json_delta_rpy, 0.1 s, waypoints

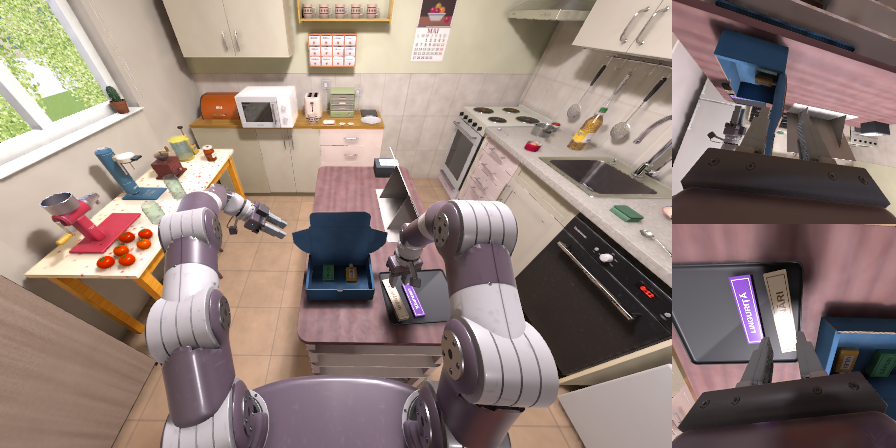R 439 -213 986, -1 0 -100, -22 98 0, 34. L 582 186 1092, 6 -73 -68, 100 8 0, 40. Base. Camera 26 0 1647, 72 0 -69, -1 -100 0

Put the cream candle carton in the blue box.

{"right": {"position": {"x": -0.7, "y": -0.3, "z": -4.4}, "rotation": {"roll": 0.2, "pitch": 0.1, "yaw": 0.2}}, "left": {"position": {"x": 0.1, "y": -0.2, "z": 0.0}, "rotation": {"roll": 0.2, "pitch": 0.1, "yaw": 0.2}, "grip": 0.44}, "base": {"forward": 0.0, "left": -0.4, "turn_left": 0.1}}
